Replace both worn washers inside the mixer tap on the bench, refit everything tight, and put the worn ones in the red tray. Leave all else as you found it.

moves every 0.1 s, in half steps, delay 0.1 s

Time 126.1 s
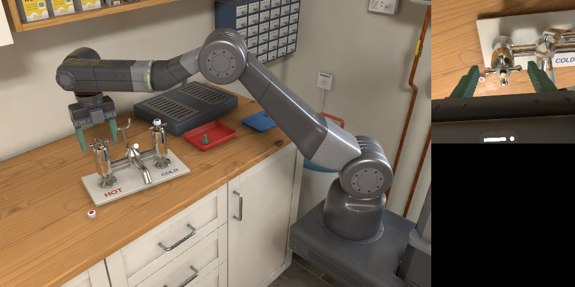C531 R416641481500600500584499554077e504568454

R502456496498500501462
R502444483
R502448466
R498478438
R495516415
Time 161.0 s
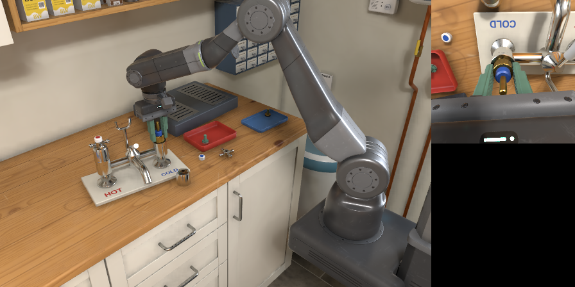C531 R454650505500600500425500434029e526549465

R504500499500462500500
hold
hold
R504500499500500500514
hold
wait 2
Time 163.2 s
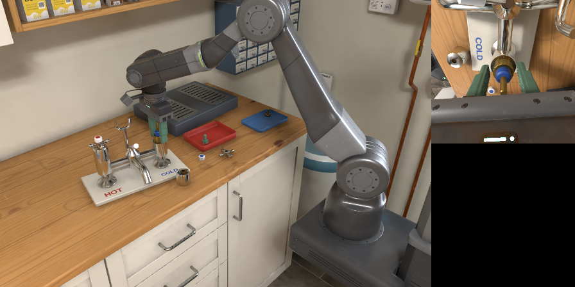C531 R454650505500600500443500582043e526549465

R503498500500612500500
R503498500500612500500
R504498499500612500500
R503500498500614500500
R502498499500614500500
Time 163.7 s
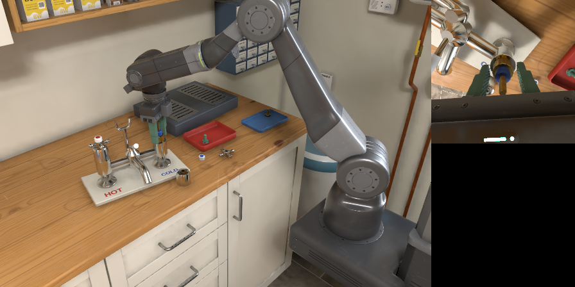C531 R454650505500600500543500591043e526549465

R503498500500612500500
R503498500500612500500
R503498500500612500500
R503498500500612500500
R503498500501614502500
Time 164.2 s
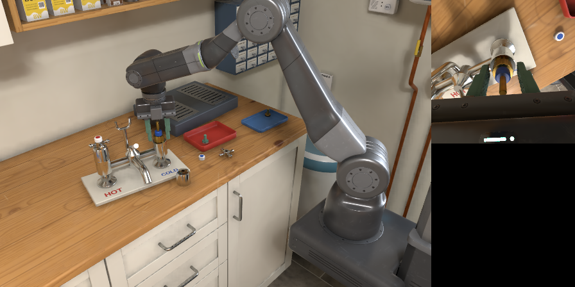C531 R454650505501600500600499509043e526549465

R502500499501614502500
R502498499500612500500
R503498500498612501500
R503498500501610502500
R504498499500592500500
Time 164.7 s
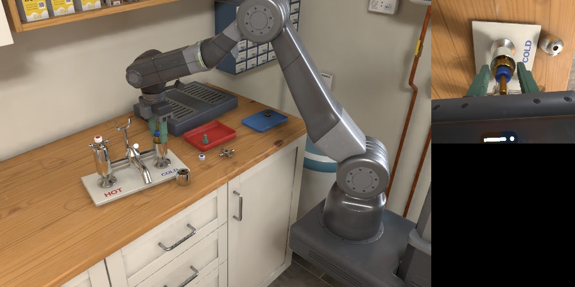C531 R454651505500600500557500418043e526549465

R503498498500570500500
R503498500500540500500
hold
hold
R503498500501500502460
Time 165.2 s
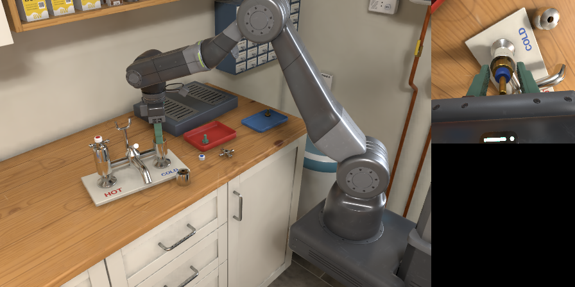C531 R454650505500600500517500402043e526549465

R503498500501500502460
R502498499500500500460
R502498499500500500471
hold
hold
hold
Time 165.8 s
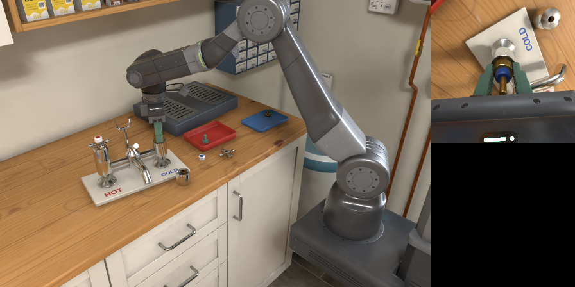C531 R454650505500600500517500401029e526549465

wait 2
R502498499500474500500
R502498499500446500500
R502500499500422500500
R502500499500404500500
R502500499500396500500
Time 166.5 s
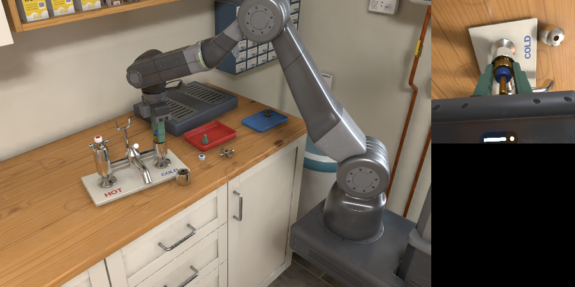C531 R454650506500600500557500418029e526549465

R503500498500394500500
R503500498500394500500
R503500498500394500500
R503500498500394500500
R503500498500394500500
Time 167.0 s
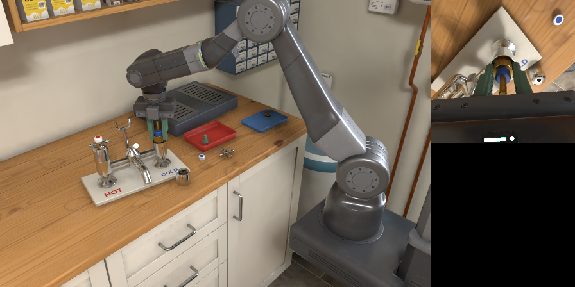C531 R454650506500600500600500501029e526549465

R503500498500394500500
R503500498500394500500
R503500498500394500500
R504500499500394500500
R504500499500394500500
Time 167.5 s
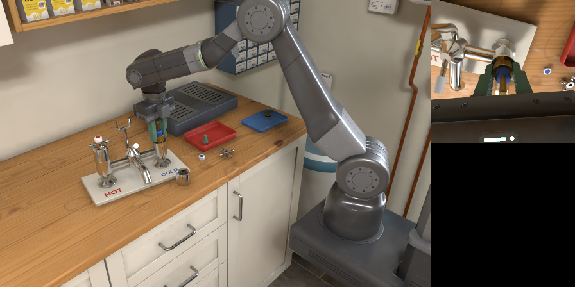C531 R454650505500600500556500583029e526549465

R504500499502394499500
R504500499500394500500
R504500499500394500500
R504500499500394500500
R504500499500394500500
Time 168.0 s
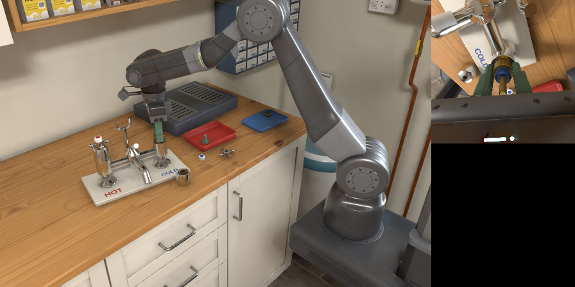C531 R454650505500600500463500593029e526549465

R504500499500394500500
R504500499500394500500
R504500499500396500500
R504500499500396500500
R503500500500394500500
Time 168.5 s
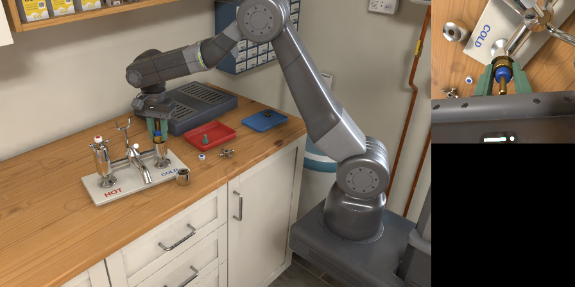C531 R454650505500600500402500521029e526549465

R503500500500394500500
R503502500500396500500
R503502500500398500500
R503502500500414500500
R503502500500434500500
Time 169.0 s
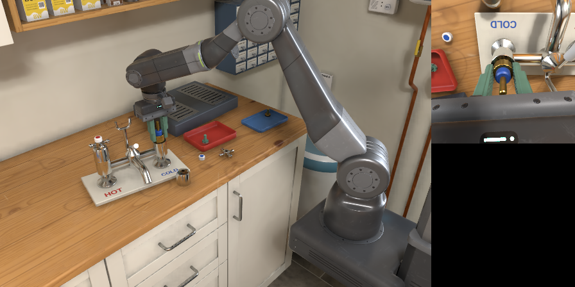C531 R454650505500600500426500433029e526549465

R503502500500464500500
R503502500500488500500
hold
hold
R503502500500500500514
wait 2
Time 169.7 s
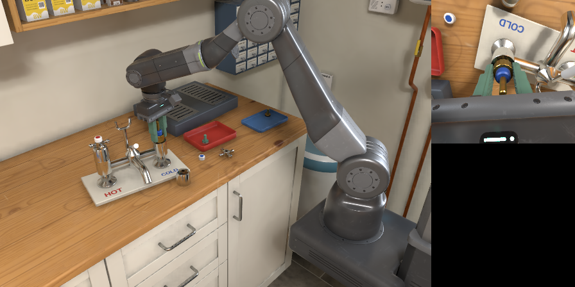C531 R454650505500600500444500417029e526549465

hold
hold
hold
R503496498498516501500
R502496499498540501500
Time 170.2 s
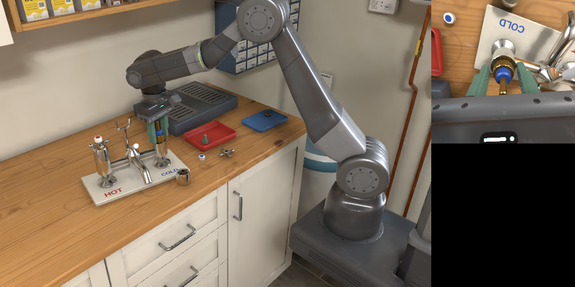C531 R454651505500600500444500417043e526550465

R503498500500568500500
R503498500502594499500
R503498500500608500500
R503498500501612502500
R503498500500612500500
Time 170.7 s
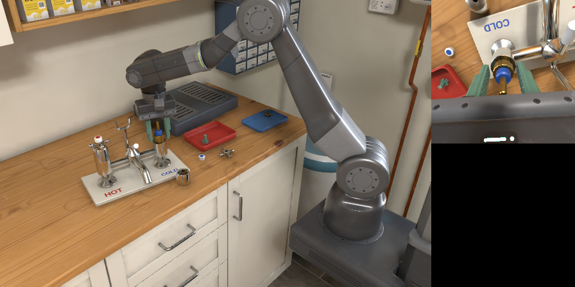C531 R454650505500600500404500471043e526549465

R502498499500612500500
R503500500500614500500
R504500499500614500500
R503498500500612500500
R502498499500612500500
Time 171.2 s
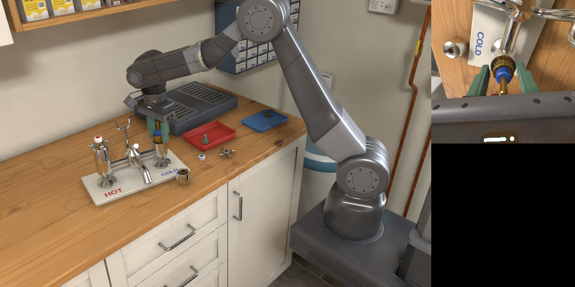C531 R454651505500600500427500569043e526549465

R502498499500612500500
R503498500500612500500
R503498500500612500500
R503498500500614500500
R503498500500614500500
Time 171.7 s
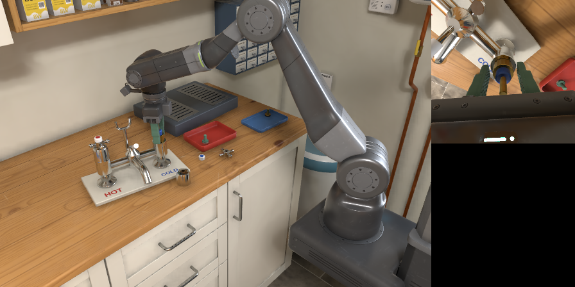C531 R454651505500600500522500597043e526549465

R503498500500612500500
R503498500500612500500
R503498498501612502500
R503498498501612502500
R503498500500612500500
